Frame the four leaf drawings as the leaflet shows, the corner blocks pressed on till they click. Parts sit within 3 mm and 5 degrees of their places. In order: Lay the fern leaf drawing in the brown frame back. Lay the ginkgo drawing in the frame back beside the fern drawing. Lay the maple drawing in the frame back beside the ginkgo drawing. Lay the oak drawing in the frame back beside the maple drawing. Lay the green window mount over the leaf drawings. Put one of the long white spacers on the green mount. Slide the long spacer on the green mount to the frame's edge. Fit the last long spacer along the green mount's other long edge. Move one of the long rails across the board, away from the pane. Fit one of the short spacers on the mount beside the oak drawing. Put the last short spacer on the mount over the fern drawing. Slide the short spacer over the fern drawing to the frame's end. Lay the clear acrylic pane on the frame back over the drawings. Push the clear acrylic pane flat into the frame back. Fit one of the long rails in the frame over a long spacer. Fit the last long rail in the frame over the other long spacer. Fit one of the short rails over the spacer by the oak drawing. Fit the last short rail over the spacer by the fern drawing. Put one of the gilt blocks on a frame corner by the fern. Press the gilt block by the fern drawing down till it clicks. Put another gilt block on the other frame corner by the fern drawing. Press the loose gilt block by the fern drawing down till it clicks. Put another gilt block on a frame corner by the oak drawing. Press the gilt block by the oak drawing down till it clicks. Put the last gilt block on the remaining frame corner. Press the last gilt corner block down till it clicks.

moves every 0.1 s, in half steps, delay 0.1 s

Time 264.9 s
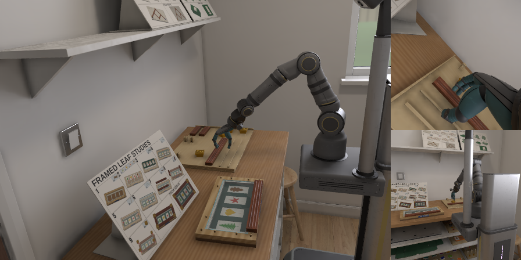C521 R518650591500600500405500532043t512511604i518567605m503567606e607558573

R476506634500502500500
R478514621
R484530584502502501500
R492542546
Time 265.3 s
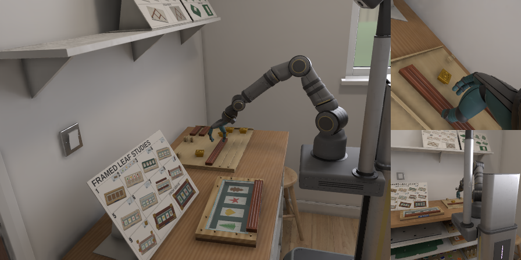C521 R513652613500600499406501533043t512511604i518567605m503567606e604563587

R496534516
R498520504
hold
hold
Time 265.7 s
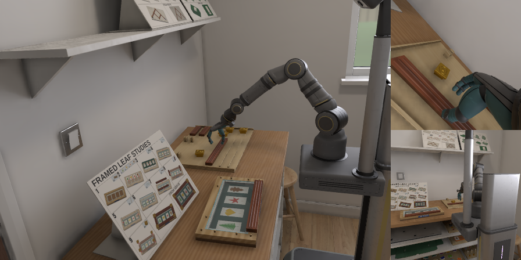C521 R513657616500600500406500534043t512511604i518567605m503567606e601567590

hold
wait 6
R503516499
R503532499
R503544499
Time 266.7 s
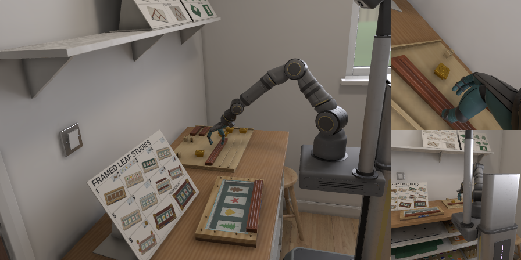C521 R513657616500600500406500534043t512511604i518567605m503567606e600567590

R502544501
R501538503
R500530500
hold
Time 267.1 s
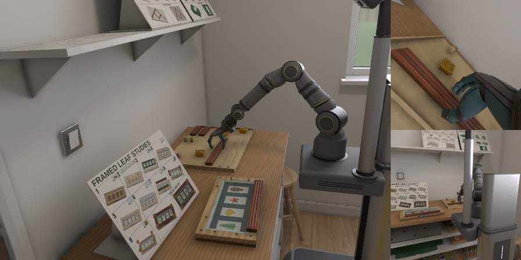C521 R513665616500600500406500534043t512511604i518567605m503567606e597569591

R500508500
hold
hold
hold
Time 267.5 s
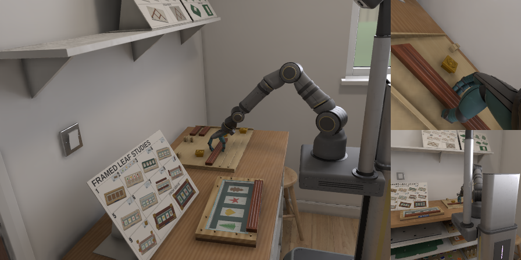C521 R513667616500600500406500534043t512511604i518567605m503567606e596570591

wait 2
Rt500505500i500495500m500494500
hold
Rt500505500i500495500m500494500
Rt500504500i500495500m500494500
Rt500504500i500495500m500494500
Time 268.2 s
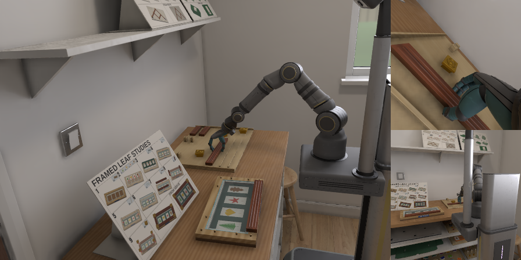C521 R513667616500600500406500534034t513516604i518562605m503562606e596570591

Rt500499500i500497500m500499499
Rt501510498i499495499m500497498
Rt502521495i499489497m500494497
Rt503528491i499484495m501491497
hold
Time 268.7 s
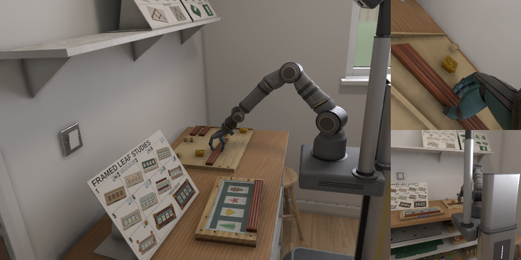C521 R513667616500600500406500534029t513518604i518559605m503559605e596570591

R500490500t502527492i500483495m500489497
R500472500m500489497
R500460500
R499456502
R500464500e520492508
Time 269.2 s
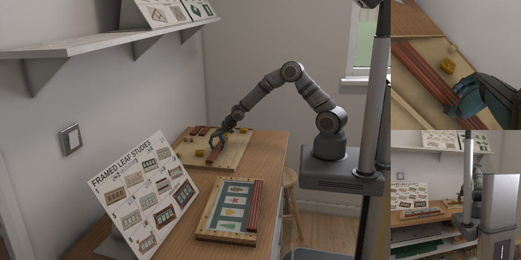C521 R513664616500600500406500534028t513518604i519559605m503559605e597569591

Re514496507
hold
hold
hold
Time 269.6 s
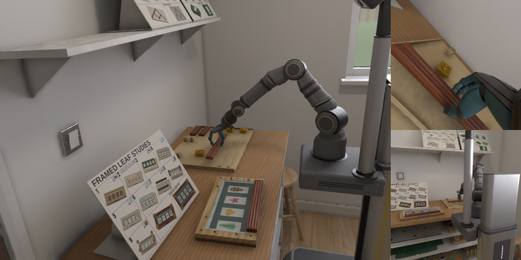C521 R513659616500600500406500534028t513518604i519559605m504559606e600568591

R497496476
R494492445
R490486410500498500500
R488484388
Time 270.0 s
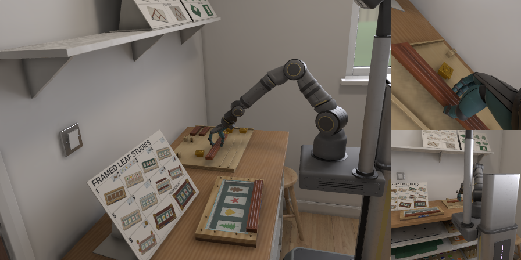C521 R513659613500600500406500534028t513518604i519559605m504559606e600567589

R485482376500498500500
R483482370501498498500
R484482368501498498500
R485482367
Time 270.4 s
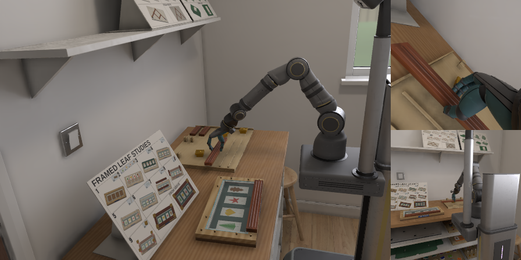C521 R510657593500600500405500533028t513518604i519559605m504559606e598563576

R485484367500498500500
R485484367500496500500
R485486367
R485488367
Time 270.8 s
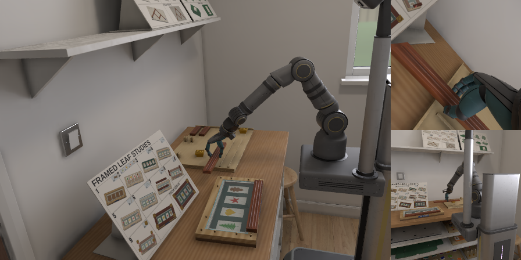C521 R508654571500600501405500531028t513518604i519559605m504559606e597562564

R484490368500498500500
R484492368500498500500
R484494368500496500500
R485496367
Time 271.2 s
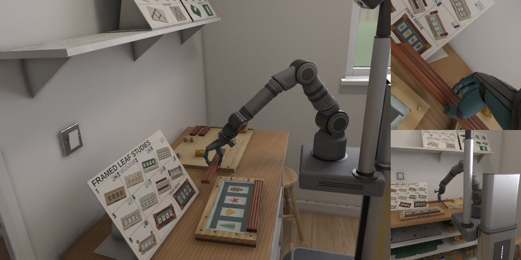C521 R505652548500600501405500530028t513518604i519559605m504559606e596563555

R485498367t503527491
R487498367499498502500
R487498367
R486498369502496501500e471544451
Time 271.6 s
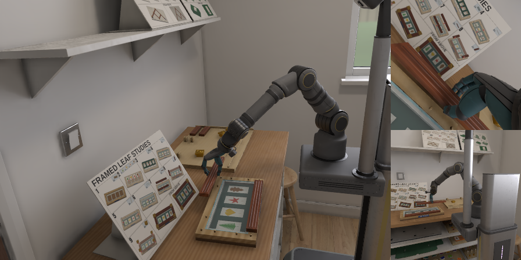C521 R503652526501600501404500529028t513518604i519559605m504559606e593567546

R485506376
R486516392
R493532427
R497540462
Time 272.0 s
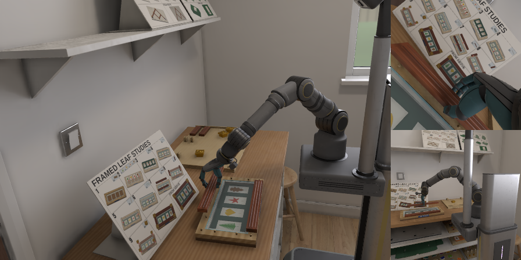C521 R500653505501600502404500527028t513518604i519559605m504559606e588576538

R499532488
hold
hold
R501500503
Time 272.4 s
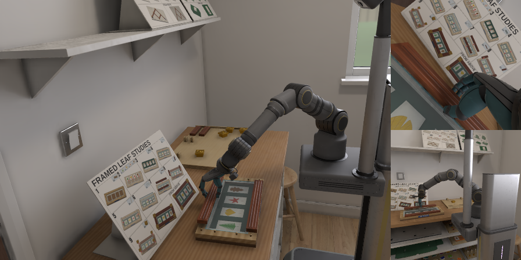C521 R500659500500600502404500527028t513518604i519559605m504559606e586580534

hold
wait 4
R501498503
R503500504498498499500
hold
